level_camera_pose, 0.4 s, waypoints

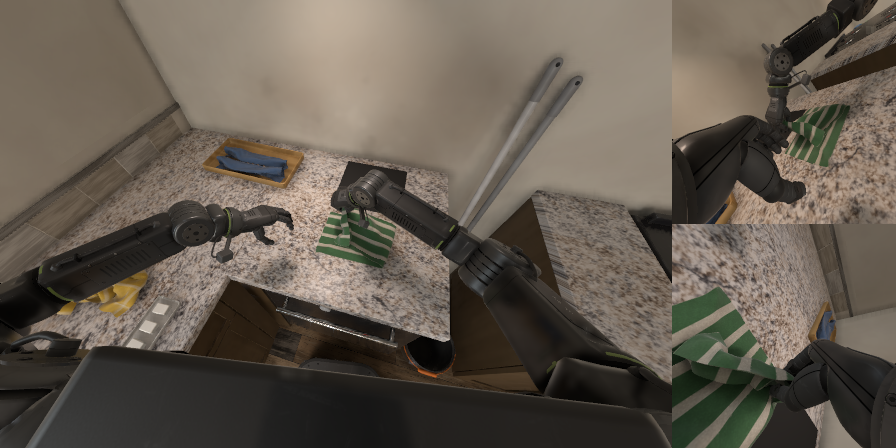R 31 558 456, 23 91 35, -94 12 31, 0, tips 16 33 103, 19 44 106, 7 43 106, -10 39 102, -23 40 92. L -142 481 312, 29 95 10, -75 29 -59, 47, tips 13 -9 104, 18 -69 105, 3 -70 105, -11 -70 102, -23 -72 92. Base. Head 6 54. Camera 1543, 0 81 58, 100 0 0
R508640364523591535406512531000t500500500i500500500m500500500r500500500l500500500 L465620328529595510425529441047t500500500i500500500m500500500r500500500l500500500 B500500500 E500500

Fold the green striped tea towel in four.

R507642364529590533407519531000t501532482i496477489m497490494 L464620328529595510426529440047i500501500r500501500l500501500 E499500
